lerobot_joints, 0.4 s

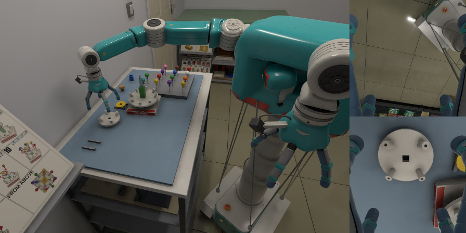R joints 71 72 -76 49 -79 82 4, 518 -591 970, 0 1 -100, -98 21 0, 118, tips 0 -66 123, 65 0 123, 0 65 124, -65 0 123. L joints 98 49 -70 101 -74 96 -16, 430 129 1125, 0 0 -100, 0 -100 0, 126, tips 0 73 123, 73 0 123, 0 -73 123, -73 0 123. Torso joints 480. Base. Camera 771 155 1473, -52 -57 -64, -72 70 -4
{"right_j1.pos": 70.5, "right_j2.pos": 71.5, "right_j3.pos": -76.3, "right_j4.pos": 49.3, "right_j5.pos": -79.3, "right_j6.pos": 82.2, "right_j7.pos": 3.8, "right_grip.pos": 94, "right_thumb_x.pos": 0.0, "right_thumb_y.pos": -66.3, "right_thumb_z.pos": 123.4, "right_index_x.pos": 65.2, "right_index_y.pos": 0.0, "right_index_z.pos": 123.0, "right_middle_x.pos": 0.0, "right_middle_y.pos": 65.3, "right_middle_z.pos": 123.6, "right_ring_x.pos": -65.1, "right_ring_y.pos": 0.0, "right_ring_z.pos": 123.4, "left_j1.pos": 97.5, "left_j2.pos": 48.6, "left_j3.pos": -69.5, "left_j4.pos": 100.5, "left_j5.pos": -74.2, "left_j6.pos": 95.8, "left_j7.pos": -16.2, "left_grip.pos": 100, "left_thumb_x.pos": 0.0, "left_thumb_y.pos": 72.7, "left_thumb_z.pos": 123.1, "left_index_x.pos": 72.8, "left_index_y.pos": 0.0, "left_index_z.pos": 123.1, "left_middle_x.pos": 0.0, "left_middle_y.pos": -72.8, "left_middle_z.pos": 123.1, "left_ring_x.pos": -72.8, "left_ring_y.pos": 0.0, "left_ring_z.pos": 123.1, "t1.pos": 480.3, "forward.pos": 0.0, "left.pos": 0.0, "turn_left.pos": 0.0}

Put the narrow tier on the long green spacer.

{"right_j1.pos": 71.0, "right_j2.pos": 68.9, "right_j3.pos": -76.6, "right_j4.pos": 44.7, "right_j5.pos": -79.7, "right_j6.pos": 82.5, "right_j7.pos": 3.8, "right_grip.pos": 94, "right_thumb_x.pos": 0.0, "right_thumb_y.pos": -66.2, "right_thumb_z.pos": 123.4, "right_index_x.pos": 65.3, "right_index_y.pos": 0.0, "right_index_z.pos": 123.2, "right_middle_x.pos": 0.0, "right_middle_y.pos": 65.6, "right_middle_z.pos": 123.5, "right_ring_x.pos": -65.4, "right_ring_y.pos": 0.0, "right_ring_z.pos": 123.3, "left_j1.pos": 97.5, "left_j2.pos": 48.6, "left_j3.pos": -69.5, "left_j4.pos": 100.4, "left_j5.pos": -74.2, "left_j6.pos": 95.9, "left_j7.pos": -16.3, "left_grip.pos": 100, "left_thumb_x.pos": 0.0, "left_thumb_y.pos": 72.7, "left_thumb_z.pos": 123.1, "left_index_x.pos": 72.8, "left_index_y.pos": 0.0, "left_index_z.pos": 123.1, "left_middle_x.pos": 0.0, "left_middle_y.pos": -72.8, "left_middle_z.pos": 123.1, "left_ring_x.pos": -72.8, "left_ring_y.pos": 0.0, "left_ring_z.pos": 123.1, "t1.pos": 480.3, "forward.pos": 0.1, "left.pos": 0.0, "turn_left.pos": 0.0}
